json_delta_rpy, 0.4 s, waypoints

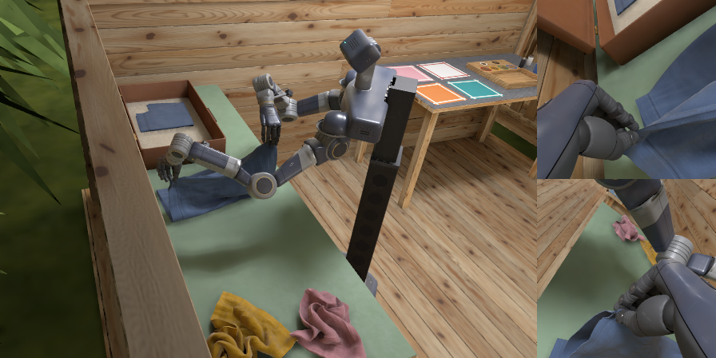R 316 124 239, -13 15 -98, -54 82 20, 0, tips 14 41 125, 22 50 125, 4 50 127, -13 47 122, -28 49 110. L 611 404 155, 0 0 -100, -76 65 0, 0, tips 16 -40 124, 22 -52 126, 4 -47 125, -13 -47 121, -28 -49 110. Base. Camera -79 1647 1165, 21 -79 -58, -95 -31 9

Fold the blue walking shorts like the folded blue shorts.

{"right": {"position": {"x": -13.8, "y": 17.4, "z": 39.0}, "rotation": {"roll": 1.4, "pitch": 1.4, "yaw": -1.9}, "thumb": {"thumb_x": 8.3, "thumb_y": 46.1, "thumb_z": -30.0}, "index": {"index_x": -3.9, "index_y": -27.5, "index_z": -15.9}, "middle": {"middle_x": 1.3, "middle_y": -16.5, "middle_z": -10.0}, "ring": {"ring_x": 0.0, "ring_y": -0.1, "ring_z": 0.0}, "little": {"little_x": 0.1, "little_y": 0.0, "little_z": 0.0}}, "left": {"position": {"x": -11.3, "y": 12.5, "z": 17.3}, "rotation": {"roll": -0.1, "pitch": 0.0, "yaw": 0.7}, "thumb": {"thumb_x": 5.6, "thumb_y": -43.9, "thumb_z": -28.6}, "index": {"index_x": -4.3, "index_y": 29.3, "index_z": -16.1}, "middle": {"middle_x": 1.5, "middle_y": 13.4, "middle_z": -8.2}, "ring": {"ring_x": 0.0, "ring_y": 0.1, "ring_z": 0.0}, "little": {"little_x": 0.1, "little_y": 0.0, "little_z": 0.0}}, "base": {"forward": 0.1, "left": -0.1, "turn_left": 0.0}}
